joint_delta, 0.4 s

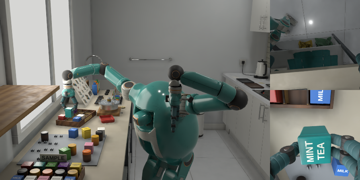R joints 87 118 -71 104 -70 86 58, 360 -525 148, -1 1 -100, -65 76 1, 40, tips 0 -29 145, 12 28 146, -12 28 147. L joints 127 117 -71 129 -53 110 88, 267 359 272, -1 0 -100, 76 65 0, 126, tips 0 75 145, 12 -74 147, -12 -74 147. Torso joints 441. Base. Camera 1205 1229 722, -61 -76 -23, -78 63 0

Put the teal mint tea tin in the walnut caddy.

R482542432339523487309485t500514496i500489497m500489497 L500500500500500501500500 B500500500
